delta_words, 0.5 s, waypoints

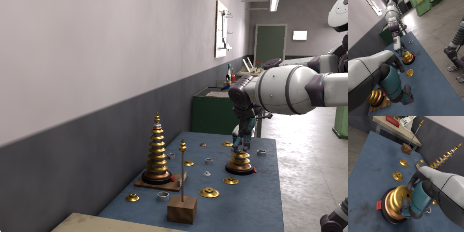R 336 510 1524, -2 100 -2, -72 -3 -70, 20, tips 25 30 134, 25 85 136, 9 56 78. L 280 360 1190, 1 100 3, -17 3 -99, 30, tips 24 -23 134, 24 -93 136, 9 -55 93. Base. Camera 603, 0 21 98, 100 -1 0

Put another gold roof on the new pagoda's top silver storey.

R down 3 tipaway 0 open 2t500498500i500501500m500500500 L right 0 open 1t499500500i500499500m500500500 B500500500
